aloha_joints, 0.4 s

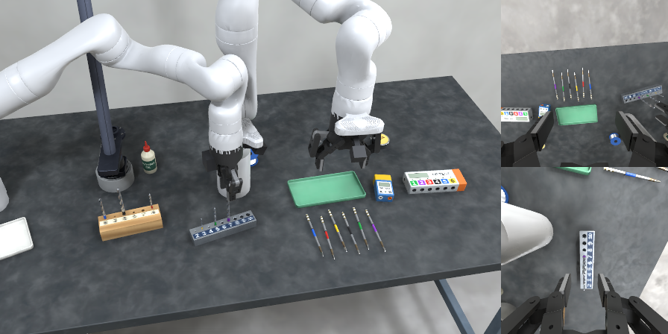R joints 98 67 73 49 -61 93 -125, 205 306 150, 0 0 -100, 95 30 0, 40. L joints -11 3 35 109 -2 69 -134, 289 548 283, 0 0 -100, 0 -100 0, 85. Camera 1066 265 1025, -72 8 -69, 10 99 1
[-0.186, 0.046, 0.609, 1.904, -0.028, 1.199, -2.336, 1.00, 1.715, 1.163, 1.271, 0.857, -1.072, 1.624, -2.174, 0.47]

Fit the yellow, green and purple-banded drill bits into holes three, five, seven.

[-0.186, 0.046, 0.609, 1.904, -0.028, 1.199, -2.336, 1.00, 1.662, 1.100, 1.281, 0.704, -1.050, 1.755, -2.246, 0.47]
